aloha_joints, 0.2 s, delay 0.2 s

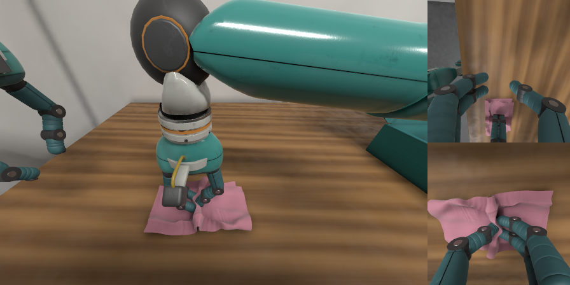R joints 67 21 -67 101 62 -96 -2, 351 33 818, 1 1 -100, 1 100 1, 0, tips 0 -8 145, 12 6 146, -12 5 147. L joints 69 75 -61 130 -93 87 70, 342 236 930, -1 0 -100, 100 0 -1, 33, tips 0 26 145, 12 -24 147, -12 -24 146. Torso joints 482. Base. Head 0 35. Camera 196 0 1055, 82 0 -57, 0 -100 0
[1.203, 1.314, -1.061, 2.264, -1.618, 1.515, 1.215, 0.26, 0.000, 0.026, 0.145, 0.012, -0.024, 0.147, -0.012, -0.024, 0.146, 1.178, 0.359, -1.174, 1.759, 1.076, -1.672, -0.031, 0.00, 0.000, -0.008, 0.145, 0.012, 0.006, 0.146, -0.012, 0.005, 0.147, 0.482, 0.000, 0.000, 0.000, -0.002, 0.611]

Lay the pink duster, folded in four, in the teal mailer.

[1.203, 1.314, -1.062, 2.264, -1.618, 1.515, 1.215, 0.26, 0.000, 0.025, 0.145, 0.012, -0.024, 0.146, -0.012, -0.024, 0.146, 1.217, 0.368, -1.129, 1.803, 1.128, -1.729, -0.002, 0.00, 0.000, 0.016, 0.131, 0.012, -0.014, 0.136, -0.012, -0.014, 0.137, 0.482, 0.000, 0.000, 0.000, -0.003, 0.611]
